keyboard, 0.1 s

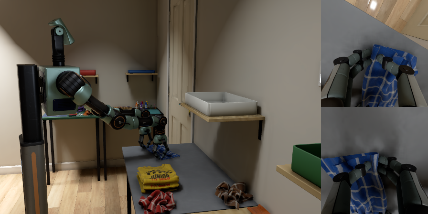R 7 636 1735, 3 100 3, -93 4 -36, 13, tips 0 -15 145, 12 16 146, -12 13 147. L -98 636 1935, 5 100 1, 81 -4 58, 10, tips 0 13 146, 12 -15 147, -12 -13 147. Base. Camera 1413, 0 18 98, 100 -1 0

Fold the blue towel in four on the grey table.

R> d1 x8 thumb 0 1 0 index 0 -1 0 middle 0 -1 0 L> d1 w1 x9 thumb 0 -1 0 index 0 2 0 middle 0 2 0
